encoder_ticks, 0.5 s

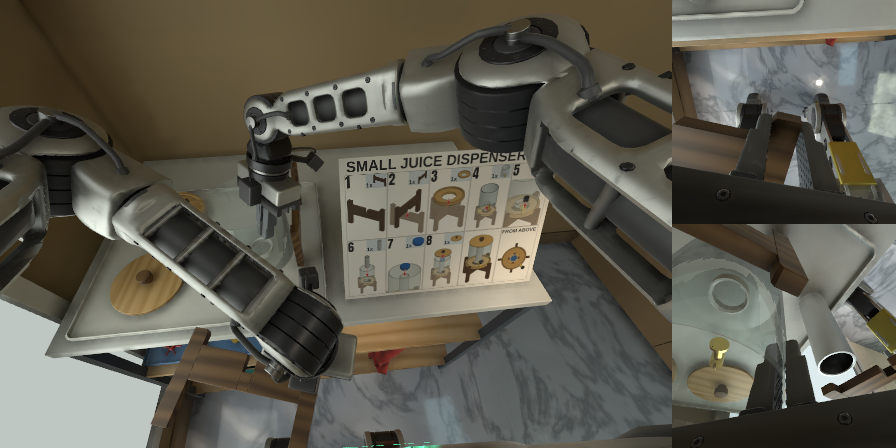R joints 92 -7 -116 60 -55 65 103, 432 112 923, -23 21 -95, -73 -69 2, 5. L joints 81 10 -119 129 -121 76 113, 217 24 862, 9 0 -100, -22 -97 -2, 23. Torso joints 465. Base. Head -3 52. Camera 116 -3 1331, 62 -3 -78, -5 -100 0
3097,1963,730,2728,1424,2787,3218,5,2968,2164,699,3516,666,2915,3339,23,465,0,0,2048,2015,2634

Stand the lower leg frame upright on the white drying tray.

3123,1974,746,2750,1427,2781,3225,0,2967,2160,699,3515,669,2918,3341,14,465,0,0,2048,2015,2632
